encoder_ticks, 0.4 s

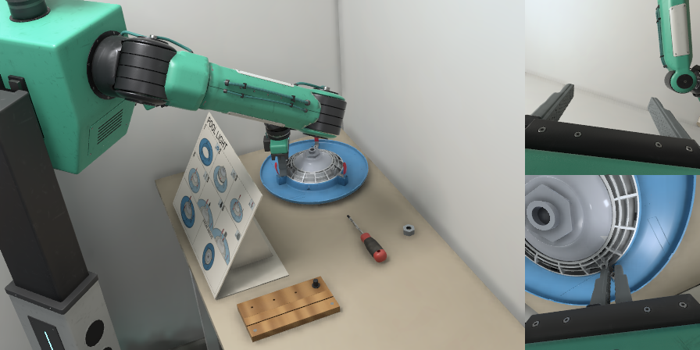R joints 52 40 -88 85 61 -67 -65, 554 -252 48, 0 -1 -100, -91 -42 0, 7. L joints -13 6 -32 129 69 -23 29, 412 -59 407, 57 -78 27, 14 -23 -96, 110. Torso joints 897. Base. Camera -864 -1083 1202, 69 44 -58, 47 -88 -10
2645,2508,1051,3016,2745,1287,1313,7,1900,2118,1689,3518,2827,1786,2374,110,897,0,0,2048

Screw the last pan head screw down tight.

2644,2508,1053,3016,2747,1286,1328,5,1899,2118,1689,3518,2827,1786,2374,110,897,0,0,2048
